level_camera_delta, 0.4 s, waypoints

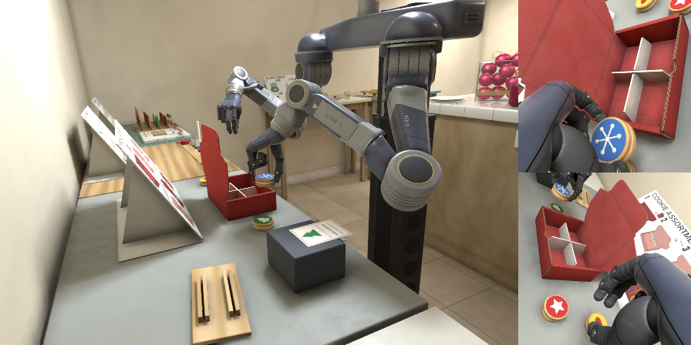R -105 218 1222, -4 98 -22, -20 -22 -96, 24, tips 15 27 124, 23 66 126, 6 66 126, -10 41 66, -21 39 59. L -2 280 848, -2 100 -6, 91 0 -42, 32, tips 15 -15 124, 15 -78 125, 6 -45 63, -10 -43 56, -22 -42 51. Base. Camera 397, -2 30 95, 100 6 0

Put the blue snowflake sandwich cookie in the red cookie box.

R500500501500500500501t500499500i500500500m500500500r500500500l500500500 L470533576500513500485t500487499i501514498m500500500r500500500l501501500 B500500500
